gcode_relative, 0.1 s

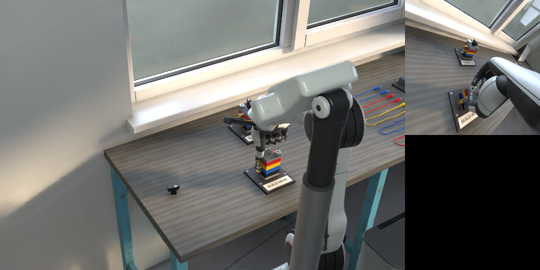R 538 -195 94, 3 -4 -100, 72 -69 5, 8, tips 25 45 153, 26 85 156, 9 64 98, -14 59 88, -30 58 79. Base. Camera -514 642 1128, 70 -41 -59, -50 -86 0

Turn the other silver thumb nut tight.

G91 G1 X0.0 Y0.0 Z0.0 A0.0 B0.0 C0.0 S10.0
M100 (thumb) -5.7 1.7 -0.4
M100 (index) 4.0 -0.9 0.5
